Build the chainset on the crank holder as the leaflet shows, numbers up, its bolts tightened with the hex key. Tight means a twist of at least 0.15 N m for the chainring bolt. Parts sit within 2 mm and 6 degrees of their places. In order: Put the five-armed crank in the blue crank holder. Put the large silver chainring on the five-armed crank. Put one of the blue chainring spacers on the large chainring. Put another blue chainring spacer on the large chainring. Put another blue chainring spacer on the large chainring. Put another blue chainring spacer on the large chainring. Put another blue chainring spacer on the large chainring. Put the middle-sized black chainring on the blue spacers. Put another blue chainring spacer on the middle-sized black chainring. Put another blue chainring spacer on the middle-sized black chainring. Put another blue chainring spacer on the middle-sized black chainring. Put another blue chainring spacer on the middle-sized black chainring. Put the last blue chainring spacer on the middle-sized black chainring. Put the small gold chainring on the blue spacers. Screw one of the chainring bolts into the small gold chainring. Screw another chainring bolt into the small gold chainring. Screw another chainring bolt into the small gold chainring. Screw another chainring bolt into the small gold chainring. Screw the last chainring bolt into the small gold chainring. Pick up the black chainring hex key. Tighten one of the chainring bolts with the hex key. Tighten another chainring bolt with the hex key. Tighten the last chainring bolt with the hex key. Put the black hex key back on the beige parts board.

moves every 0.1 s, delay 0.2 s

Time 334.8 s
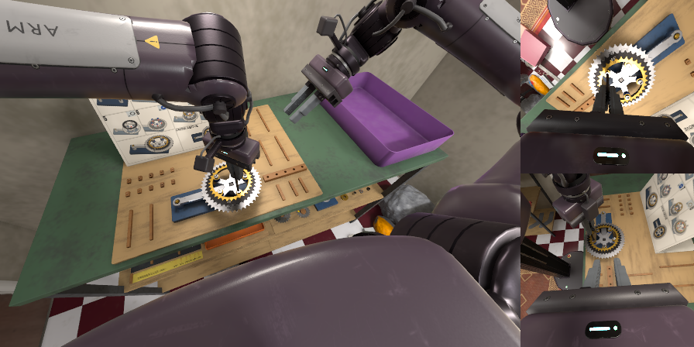C556 R514565339433571477467500594024e608534298 L482591313500600500411500545006e420503275

L499499499
hold
hold
hold
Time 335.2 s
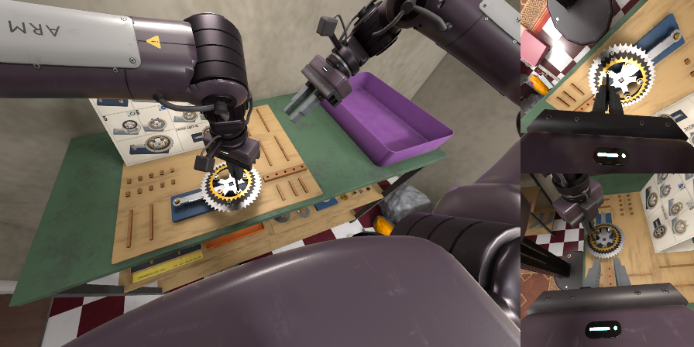C556 R514565339433571477467500594024e608534298 L482591314500600500411500545006e420503275

hold
hold
L499500498500507500500
L499501498500513500500
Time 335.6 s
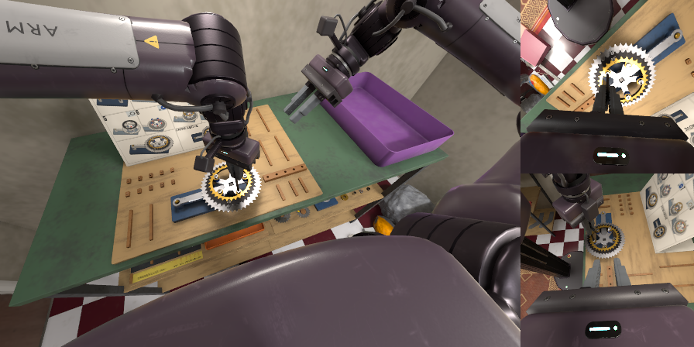C556 R514565339433571477467500594024e608534298 L482591313500600500411500545006e420503275

L500501498500515500500
L500501498500516500500
L500501498500516501500
L500500498500516501500
